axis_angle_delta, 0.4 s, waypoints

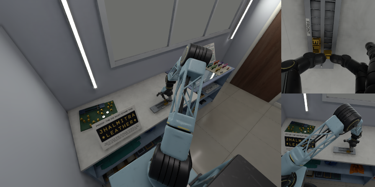R 584 -498 850, 4 -1 -100, 100 5 4, 8, tips 0 -17 158, 30 99 174, 0 14 161, -30 98 174. Base. Camera 11 160 1732, 62 -37 -69, -52 -86 0

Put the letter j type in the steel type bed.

position: 0.0 0.0 -1.0; gripper: 0.0; thumb: 0.0 0.4 -0.3; index: 0.0 -0.1 0.0; middle: 0.0 -0.5 -0.3; ring: 0.0 0.0 0.0
base: 0.0 0.0 0.0
